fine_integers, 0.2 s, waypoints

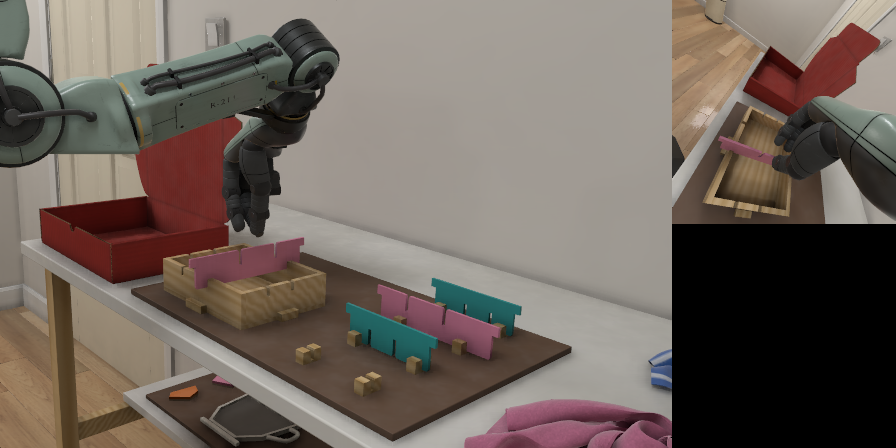R 466 -89 130, 2 -2 -100, 54 84 -1, 16, tips 19 39 149, 31 74 150, 8 74 150, -13 49 79. Camera -360 -644 375, 87 44 -24, 46 -89 3
46635,-8935,13047,8703,29966,-259,1643,1911,3853,14897,3112,7395,15030,805,7418,15001,-1320,4873,7911

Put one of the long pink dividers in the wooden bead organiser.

46728,-8960,13063,12827,30631,-1660,1679,1920,3813,14896,3111,7429,15032,810,7453,15001,-1319,4878,7920
